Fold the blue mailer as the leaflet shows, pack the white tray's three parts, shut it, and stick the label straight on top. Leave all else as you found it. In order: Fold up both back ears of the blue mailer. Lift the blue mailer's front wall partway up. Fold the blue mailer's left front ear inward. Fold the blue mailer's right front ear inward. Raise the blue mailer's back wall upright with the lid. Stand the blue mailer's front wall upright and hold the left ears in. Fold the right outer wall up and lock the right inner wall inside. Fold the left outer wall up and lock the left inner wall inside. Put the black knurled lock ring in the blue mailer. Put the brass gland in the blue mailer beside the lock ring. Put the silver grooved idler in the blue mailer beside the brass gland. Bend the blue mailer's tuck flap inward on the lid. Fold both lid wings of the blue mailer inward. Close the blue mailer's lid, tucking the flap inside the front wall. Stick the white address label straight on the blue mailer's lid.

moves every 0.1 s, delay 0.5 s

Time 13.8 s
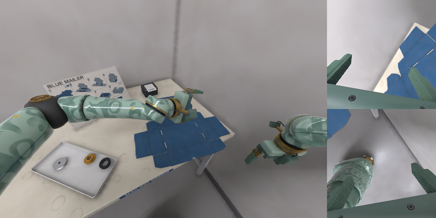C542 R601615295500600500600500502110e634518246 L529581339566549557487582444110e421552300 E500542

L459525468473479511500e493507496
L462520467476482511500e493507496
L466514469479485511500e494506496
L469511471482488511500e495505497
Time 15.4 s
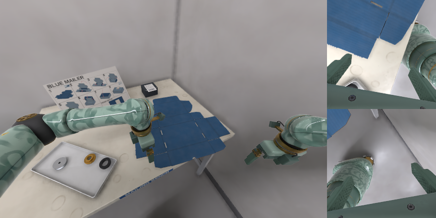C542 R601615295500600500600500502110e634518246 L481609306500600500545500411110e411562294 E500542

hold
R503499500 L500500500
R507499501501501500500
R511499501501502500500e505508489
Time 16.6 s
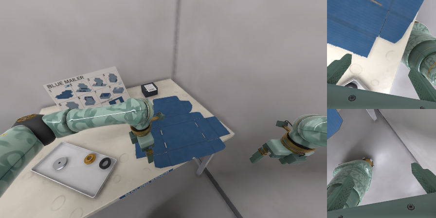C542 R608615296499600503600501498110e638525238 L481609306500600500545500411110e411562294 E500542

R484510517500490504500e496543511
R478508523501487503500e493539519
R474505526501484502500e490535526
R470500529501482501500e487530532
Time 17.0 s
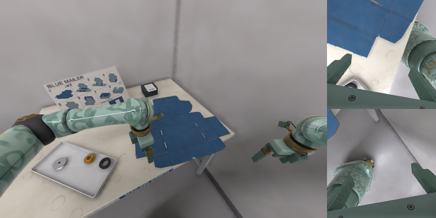C542 R610618299494600503600506502110e639539234 L481609306500600500545500411110e411562294 E500542

R467496532502480500500e484523537
R467491533503479498500e482516540
R468486533503479496500e481509541
R470483532503480494500e480503541
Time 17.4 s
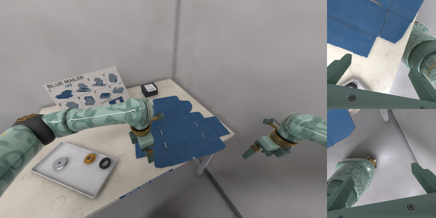C542 R602622307489599501597510521110e637556241 L481608306500600500545500411110e411562294 E500542

R473480531504481493500e480498538
R476479528504482493500e481494534
R480479524504485493500e483491529
R484480520504487493500e485490524
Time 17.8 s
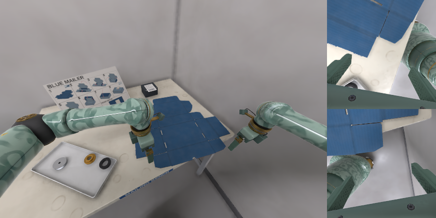C542 R588619321491600501587507550110e629564258 L481609306500600500545500411110e411562294 E500542

R488483515503490493500e487491519
R491487511502493495500e490493514
R494491507502495497500e494495508
hold
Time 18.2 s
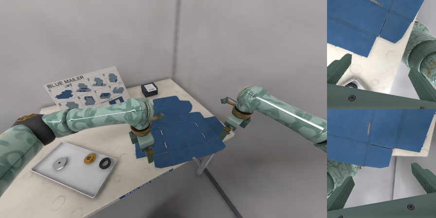C542 R577610333501600505571496570110e621562273 L481609306500600500545500411110e411562294 E500542

hold
hold
hold
R500501500 L500501499
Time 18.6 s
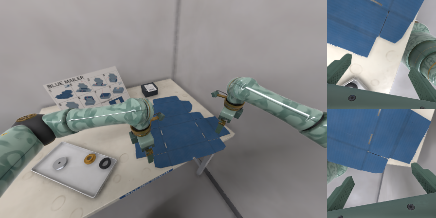C542 R573605338508599509561488578110e616559279 L481609306500600500545500411110e411562294 E500542

R500506500e502501502 L500506499e499490506
R500515500e504506504 L500515500e498485511
R500524500499500500500e505513504 L499523501e498490513
R500527500e504518504 L499526501e499499511
R500526500e504519503 L499526500e501503510
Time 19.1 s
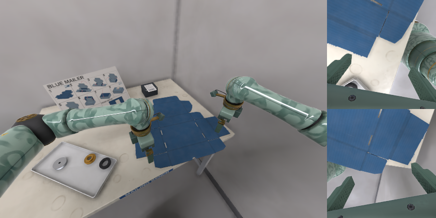C542 R573605338508599510561488578110e616559279 L481609306500600500545500411110e411562294 E500542

R500521499e504517503 L500521500e501504509
R500519499e504515503 L500519499e502503509
R500515499e505513503 L500515500e502500509
R500507499501500500500e505508503 L500507500e503494508
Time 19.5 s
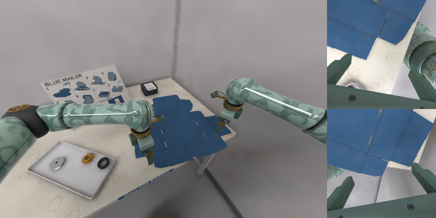C542 R573606336508599509561488578110e618557278 L481610304500600500545500411110e410552296 E500542

R500500499 Le502492504
hold
hold
L499501499
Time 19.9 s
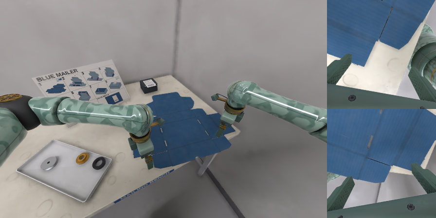C542 R573607332508599509561488578110e620555276 L482611300500600500545500411110e410545296 E500542

R500501501500500500460 L500501500500500501460
R501501517500492497460 L501499501501500501460
R503502539500480493460 L502496503501500501460
R503503554499472490460 L501496503500500500460
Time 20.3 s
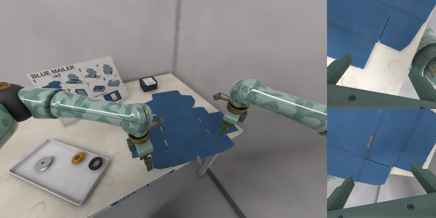C542 R573604331508599510561487578110e621552275 L482608299500600500545500411110e411539296 E500542

R504504558500470489460 L501499502500500500460
R504503558501469489468 L500500500500500500460
R504503558501469488500
R504503559501470488500
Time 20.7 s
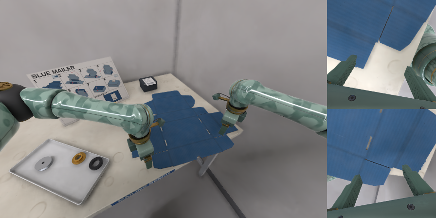C542 R573604336510599511554486583070e616553279 L482608299499600500545501411070e412538296 E500542

R503503558501470489500
R503501541501478492500
R501499518502490496500
R501498504
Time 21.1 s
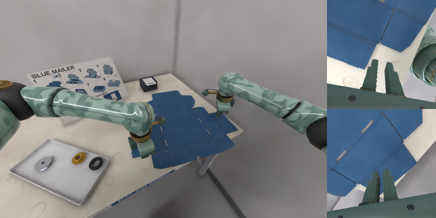C542 R575606360519597516511482598000e600556291 L482607300499600500545501411000e412538296 E500542

hold
hold
R500512501500499499500 L500512499
R501527501 L500527499
